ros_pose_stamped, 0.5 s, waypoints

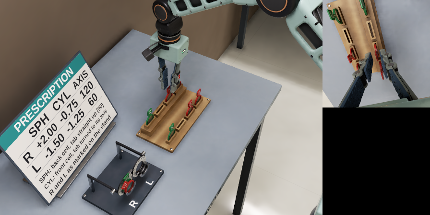R 618 -106 110, 0 1 -100, 100 -2 0, 20. Base. Camera 139 723 1044, 35 -58 -74, -86 -51 -2
pose: {position: {x: 0.6176, y: -0.1056, z: 0.1099}, orientation: {x: -0.713, y: -0.702, z: -0.002, w: 0.002}}
gripper: {position: 0.0200}
base: {forward: 0.0000, left: 0.0000, turn_left: 0.000}

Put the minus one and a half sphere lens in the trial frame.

pose: {position: {x: 0.6184, y: -0.1056, z: 0.1074}, orientation: {x: -0.712, y: -0.702, z: -0.002, w: 0.002}}
gripper: {position: 0.0000}
